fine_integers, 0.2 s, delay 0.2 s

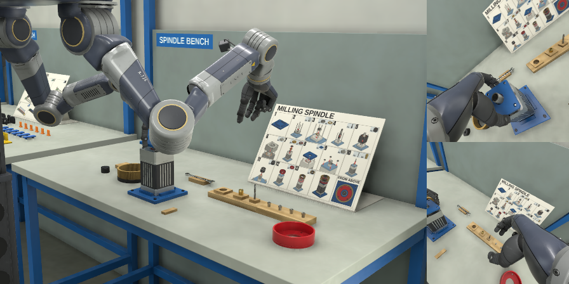R 465 -351 1151, -9 33 -94, 97 26 0, 49, tips 15 15 124, 24 79 125, 6 79 125, -10 40 66, -21 40 60. L 441 0 1029, 0 0 -100, -100 0 0, 75, tips 15 -4 124, 23 -94 126, 6 -94 125, -10 -42 56, -22 -41 51. Base. Camera -551 -1220 1382, 70 68 -22, 70 -71 1
46464,-35110,115106,-17356,-22554,-3036,4894,1477,1486,12391,2388,7890,12531,581,7869,12497,-966,4023,6623,-2096,3953,5955,44128,29,102852,-22223,22169,-5,7515,1541,-366,12450,2343,-9380,12555,609,-9382,12523,-1008,-4237,5596,-2177,-4137,5127,0,0,0

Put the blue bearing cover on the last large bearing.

46465,-35138,115107,-17358,-22551,-3009,4891,1473,1499,12410,2396,7853,12542,583,7835,12489,-970,4027,6647,-2161,3956,5968,44146,35,102250,-22223,22168,-13,6020,1528,-1983,12396,2353,-8576,12606,602,-8580,12508,-1059,-4196,5642,-2103,-4054,5192,18,-2,0
